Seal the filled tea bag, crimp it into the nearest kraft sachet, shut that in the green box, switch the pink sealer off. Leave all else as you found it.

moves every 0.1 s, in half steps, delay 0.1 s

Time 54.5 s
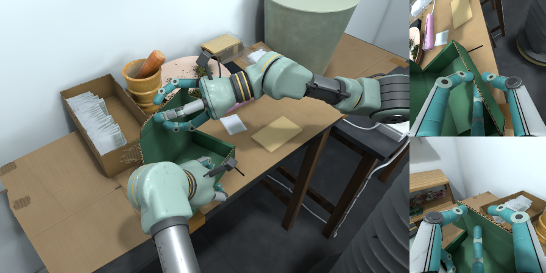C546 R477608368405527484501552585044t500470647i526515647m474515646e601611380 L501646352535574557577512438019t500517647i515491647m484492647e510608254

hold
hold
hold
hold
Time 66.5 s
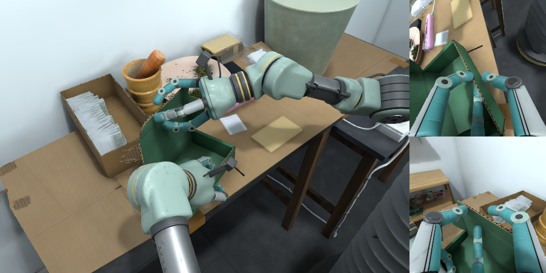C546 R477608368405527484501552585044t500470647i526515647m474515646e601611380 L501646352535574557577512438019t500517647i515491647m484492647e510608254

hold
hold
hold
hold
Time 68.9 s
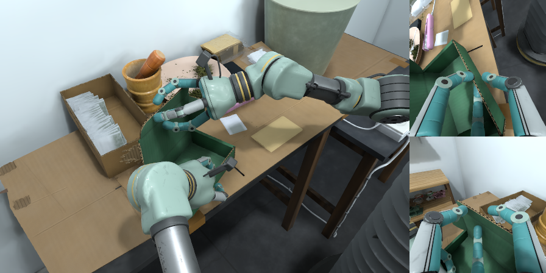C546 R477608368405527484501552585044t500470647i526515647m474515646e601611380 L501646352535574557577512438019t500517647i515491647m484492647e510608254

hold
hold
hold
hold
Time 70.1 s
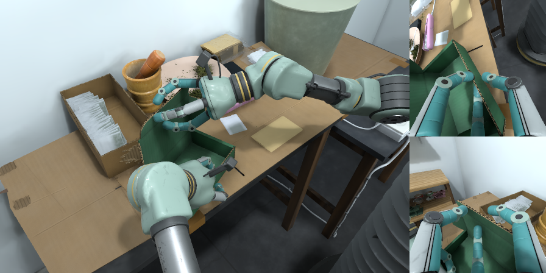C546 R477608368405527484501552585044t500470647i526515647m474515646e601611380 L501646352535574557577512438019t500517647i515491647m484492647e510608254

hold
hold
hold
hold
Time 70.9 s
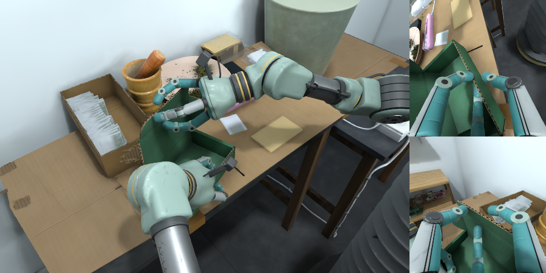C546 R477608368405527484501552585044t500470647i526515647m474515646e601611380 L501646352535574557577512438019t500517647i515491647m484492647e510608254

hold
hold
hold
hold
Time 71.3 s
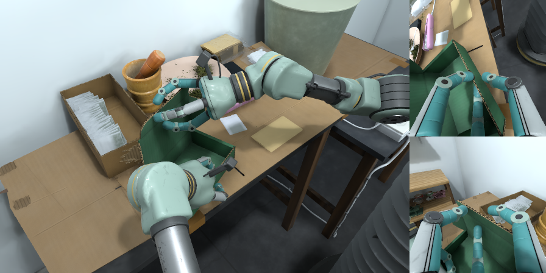C546 R477608368405527484501552585044t500470647i526515647m474515646e601611380 L501646352535574557577512438019t500517647i515491647m484492647e510608254

hold
hold
hold
hold
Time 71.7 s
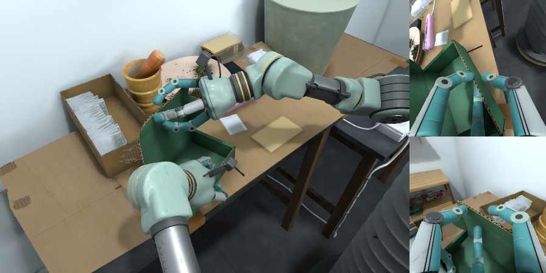C546 R477608368405527484501552585044t500470647i526515647m474515646e601611380 L501646352535574557577512438019t500517647i515491647m484492647e510608254

hold
hold
hold
hold
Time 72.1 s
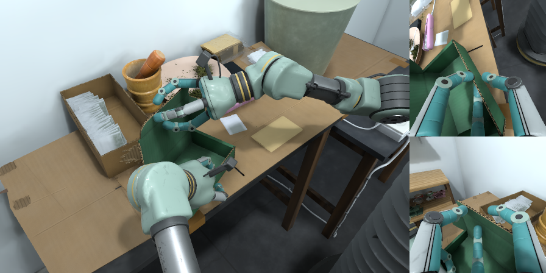C546 R477608368405527484501552585044t500470647i526515647m474515646e601611380 L501646352535574557577512438019t500517647i515491647m484492647e510608254

hold
hold
hold
hold
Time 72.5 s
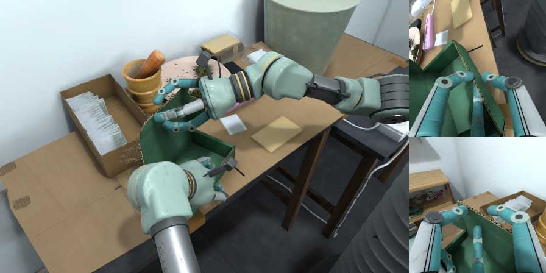C546 R477608368405527484501552585044t500470647i526515647m474515646e601611380 L501646352535574557577512438019t500517647i515491647m484492647e510608254

hold
hold
hold
hold
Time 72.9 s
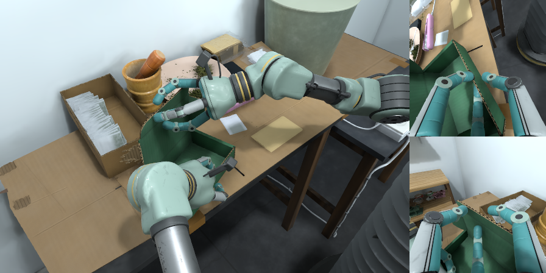C546 R477608368405527484501552585044t500470647i526515647m474515646e601611380 L501646352535574557577512438019t500517647i515491647m484492647e510608254

hold
hold
hold
hold
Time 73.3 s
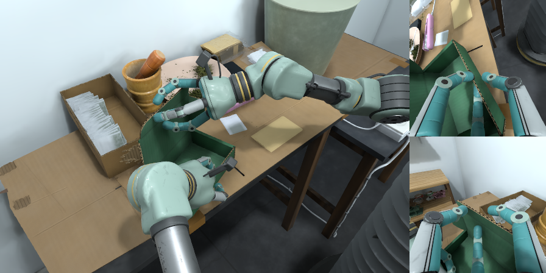C546 R477608368405527484501552585044t500470647i526515647m474515646e601611380 L501646352535574557577512438019t500517647i515491647m484492647e510608254

hold
hold
hold
hold
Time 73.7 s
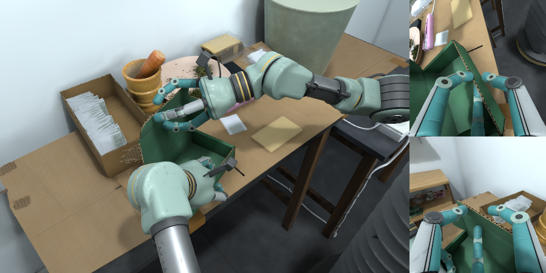C546 R477608368405527484501552585044t500470647i526515647m474515646e601611380 L501646352535574557577512438019t500517647i515491647m484492647e510608254

hold
hold
hold
hold
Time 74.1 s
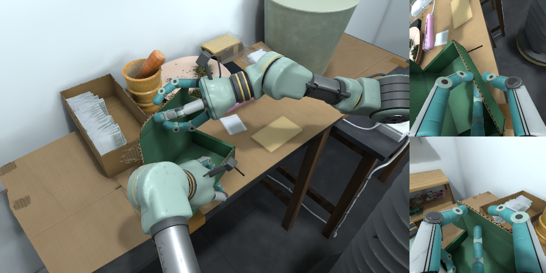C546 R477608368405527484501552585044t500470647i526515647m474515646e601611380 L501646352535574557577512438019t500517647i515491647m484492647e510608254

hold
hold
hold
hold
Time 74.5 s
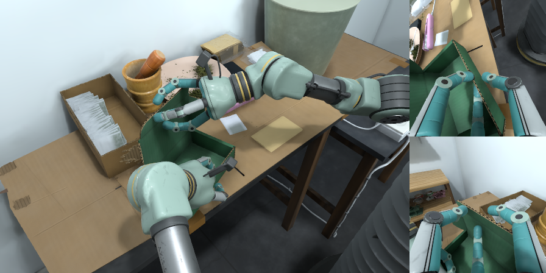C546 R477608368405527484501552585044t500470647i526515647m474515646e601611380 L501646352535574557577512438019t500517647i515491647m484492647e510608254

hold
hold
hold
hold
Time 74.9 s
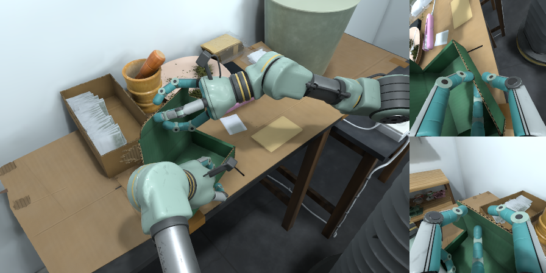C546 R477608368405527484501552585044t500470647i526515647m474515646e601611380 L501646352535574557577512438019t500517647i515491647m484492647e510608254

hold
hold
hold
hold
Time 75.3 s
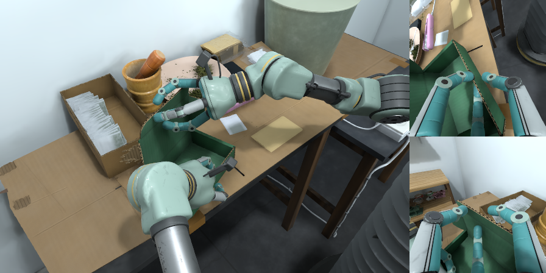C546 R477608368405527484501552585044t500470647i526515647m474515646e601611380 L501646352535574557577512438019t500517647i515491647m484492647e510608254

hold
hold
hold
hold
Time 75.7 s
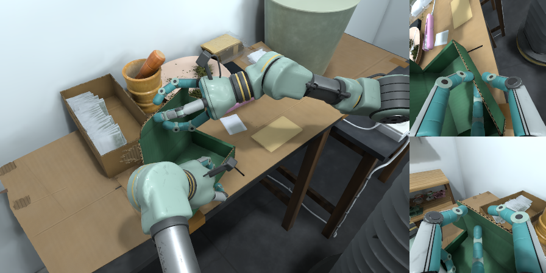C546 R477608368405527484501552585044t500470647i526515647m474515646e601611380 L501646352535574557577512438019t500517647i515491647m484492647e510608254

hold
hold
hold
hold
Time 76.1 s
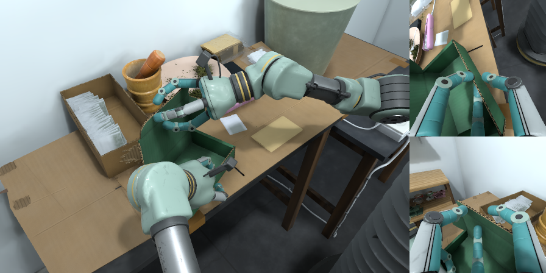C546 R477608368405527484501552585044t500470647i526515647m474515646e601611380 L501646352535574557577512438019t500517647i515491647m484492647e510608254

hold
hold
hold
hold
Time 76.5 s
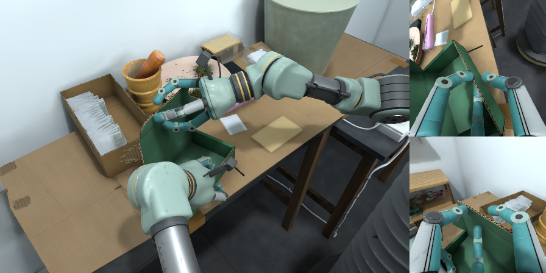C546 R477608368405527484501552585044t500470647i526515647m474515646e601611380 L501646352535574557577512438019t500517647i515491647m484492647e510608254

hold
hold
hold
hold
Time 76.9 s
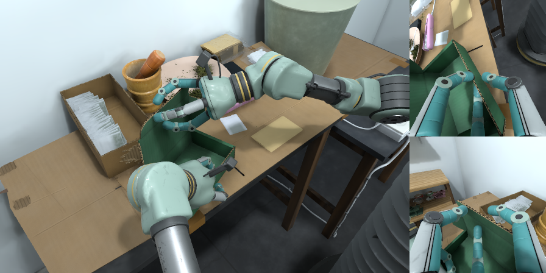C546 R477608368405527484501552585044t500470647i526515647m474515646e601611380 L501646352535574557577512438019t500517647i515491647m484492647e510608254

hold
hold
hold
hold
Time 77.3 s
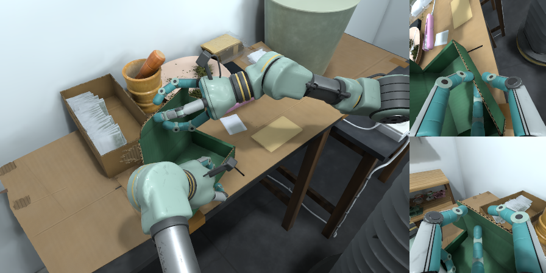C546 R477608368405527484501552585044t500470647i526515647m474515646e601611380 L501646352535574557577512438019t500517647i515491647m484492647e510608254

hold
hold
hold
hold
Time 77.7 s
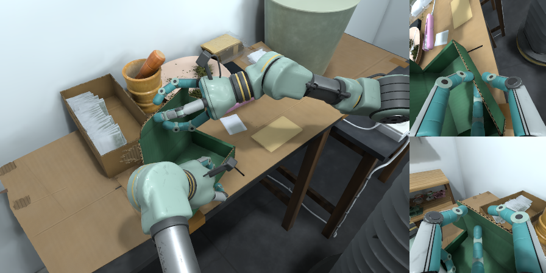C546 R477608368405527484501552585044t500470647i526515647m474515646e601611380 L501646352535574557577512438019t500517647i515491647m484492647e510608254

hold
hold
hold
hold
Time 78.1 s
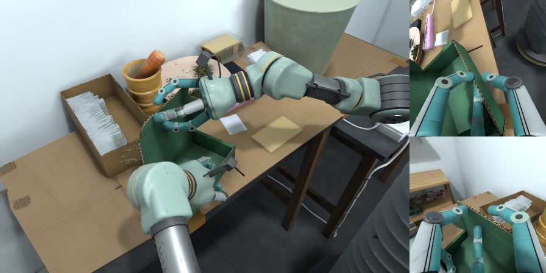C546 R477608368405527484501552585044t500470647i526515647m474515646e601611380 L501646352535574557577512438019t500517647i515491647m484492647e510608254

hold
hold
hold
hold
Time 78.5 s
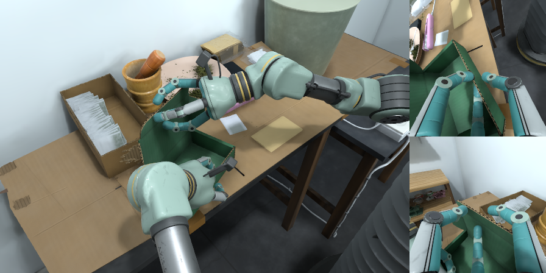C546 R477608368405527484501552585044t500470647i526515647m474515646e601611380 L501646352535574557577512438019t500517647i515491647m484492647e510608254

hold
hold
hold
hold
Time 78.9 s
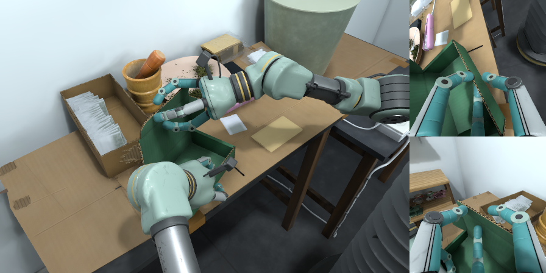C546 R477608368405527484501552585044t500470647i526515647m474515646e601611380 L501646352535574557577512438019t500517647i515491647m484492647e510608254

hold
hold
hold
hold
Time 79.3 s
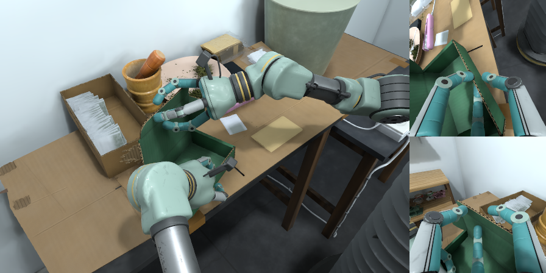C546 R477608368405527484501552585044t500470647i526515647m474515646e601611380 L501646352535574557577512438019t500517647i515491647m484492647e510608254

hold
hold
hold
hold
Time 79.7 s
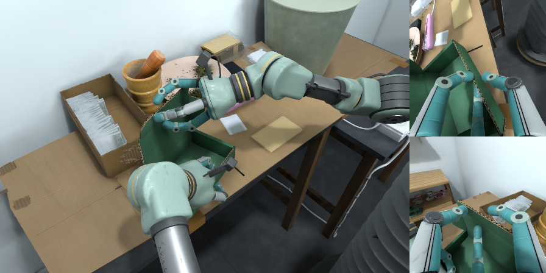C546 R477608368405527484501552585044t500470647i526515647m474515646e601611380 L501646352535574557577512438019t500517647i515491647m484492647e510608254

hold
hold
hold
hold
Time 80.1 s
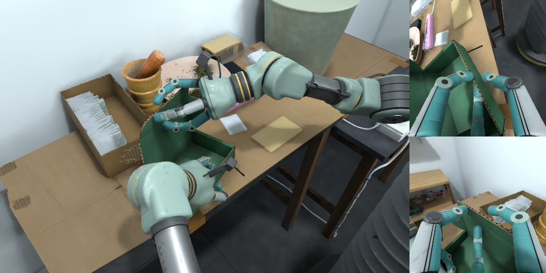C546 R477608368405527484501552585044t500470647i526515647m474515646e601611380 L501646352535574557577512438019t500517647i515491647m484492647e510608254

hold
hold
hold
hold
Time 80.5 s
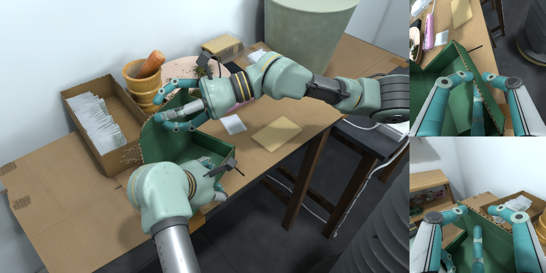C546 R477608368405527484501552585044t500470647i526515647m474515646e601611380 L501646352535574557577512438019t500517647i515491647m484492647e510608254

hold
hold
hold
hold
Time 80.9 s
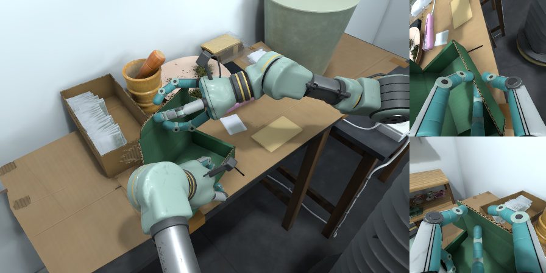C546 R477608368405527484501552585044t500470647i526515647m474515646e601611380 L501646352535574557577512438019t500517647i515491647m484492647e510608254

hold
hold
hold
hold
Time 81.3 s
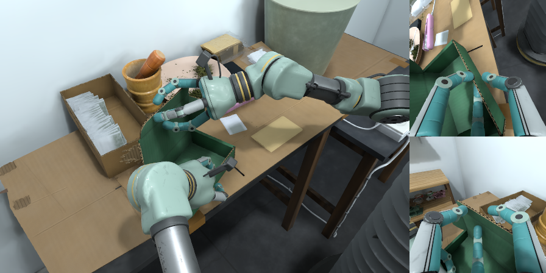C546 R477608368405527484501552585044t500470647i526515647m474515646e601611380 L501646352535574557577512438019t500517647i515491647m484492647e510608254

hold
hold
hold
hold
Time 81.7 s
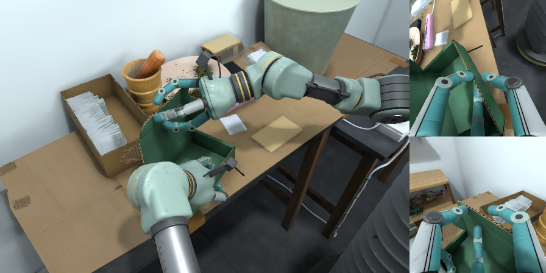C546 R477608368405527484501552585044t500470647i526515647m474515646e601611380 L501646352535574557577512438019t500517647i515491647m484492647e510608254

hold
hold
hold
hold
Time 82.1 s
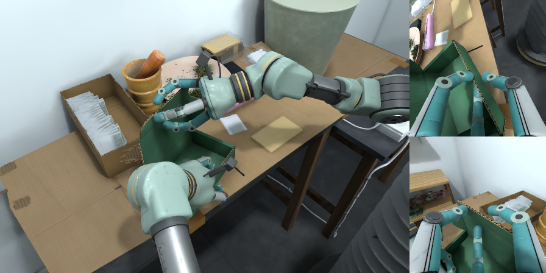C546 R477608368405527484501552585044t500470647i526515647m474515646e601611380 L501646352535574557577512438019t500517647i515491647m484492647e510608254

hold
hold
hold
hold
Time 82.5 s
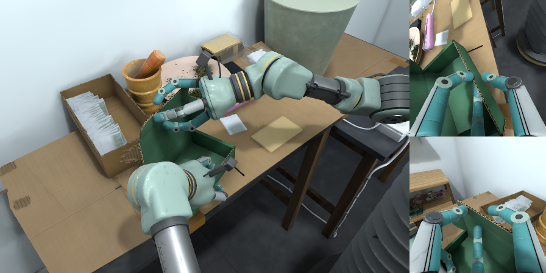C546 R477608368405527484501552585044t500470647i526515647m474515646e601611380 L501646352535574557577512438019t500517647i515491647m484492647e510608254

hold
hold
hold
hold
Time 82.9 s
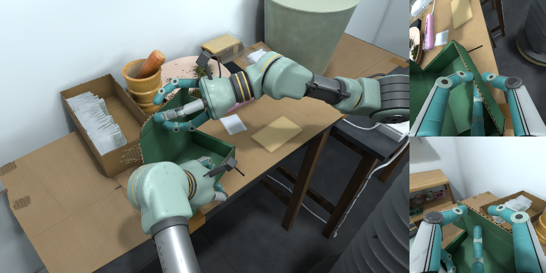C546 R477608368405527484501552585044t500470647i526515647m474515646e601611380 L501646352535574557577512438019t500517647i515491647m484492647e510608254

hold
hold
hold
hold
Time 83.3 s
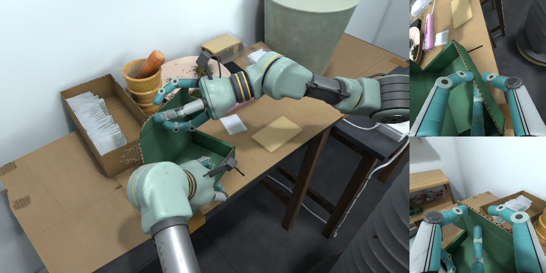C546 R477608368405527484501552585044t500470647i526515647m474515646e601611380 L501646352535574557577512438019t500517647i515491647m484492647e510608254

hold
hold
hold
hold
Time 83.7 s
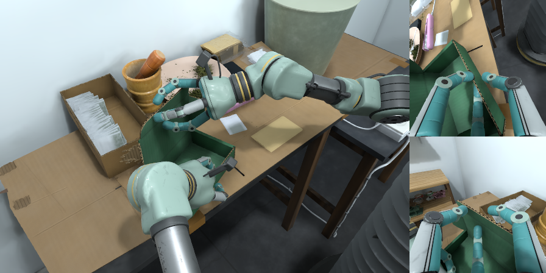C546 R477608368405527484501552585044t500470647i526515647m474515646e601611380 L501646352535574557577512438019t500517647i515491647m484492647e510608254

hold
hold
hold
hold
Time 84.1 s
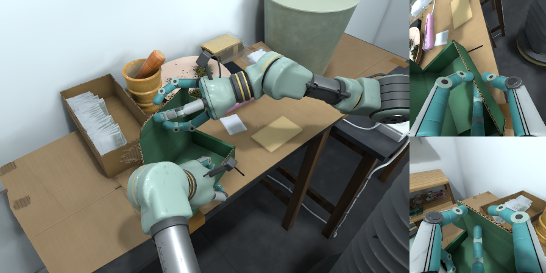C546 R477608368405527484501552585044t500470647i526515647m474515646e601611380 L501646352535574557577512438019t500517647i515491647m484492647e510608254

hold
hold
hold
hold
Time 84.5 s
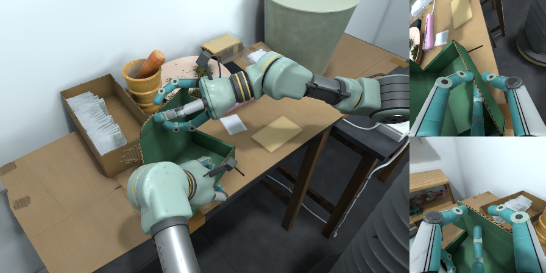C546 R477608368405527484501552585044t500470647i526515647m474515646e601611380 L501646352535574557577512438019t500517647i515491647m484492647e510608254

hold
hold
hold
hold
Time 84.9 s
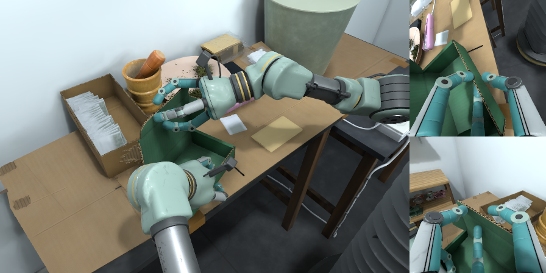C546 R477608368405527484501552585044t500470647i526515647m474515646e601611380 L501646352535574557577512438019t500517647i515491647m484492647e510608254

hold
hold
hold
hold
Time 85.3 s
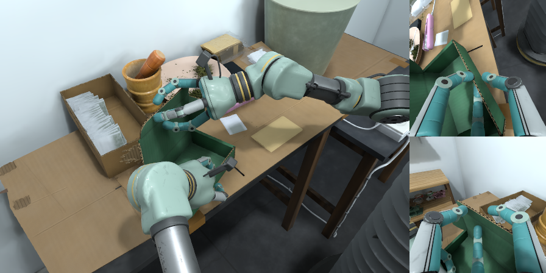C546 R477608368405527484501552585044t500470647i526515647m474515646e601611380 L501646352535574557577512438019t500517647i515491647m484492647e510608254

hold
hold
hold
hold
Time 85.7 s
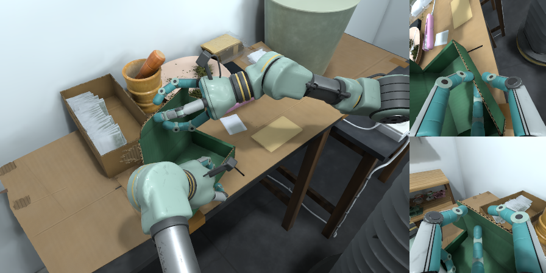C546 R477608368405527484501552585044t500470647i526515647m474515646e601611380 L501646352535574557577512438019t500517647i515491647m484492647e510608254

hold
hold
hold
hold
